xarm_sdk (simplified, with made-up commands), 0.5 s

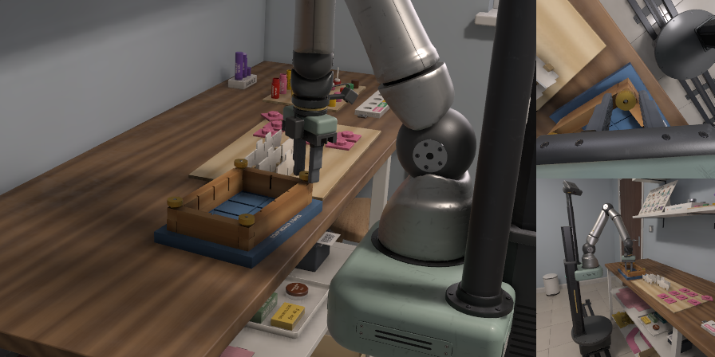R 320 -232 84, 0 0 -100, -84 54 0, 36. Base. Camera -169 1185 639, 35 -87 -36, -92 -38 4
arm.set_servo_cartesian([319.7, -231.5, 83.5, -179.8, -0.1, -122.9])
arm.set_gripper_position(276)
base.move(0.0, 0.0, 0.0)

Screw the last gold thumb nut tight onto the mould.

arm.set_servo_cartesian([319.6, -231.8, 83.5, -180.1, -0.2, -59.9])
base.move(0.0, -0.1, 0.0)
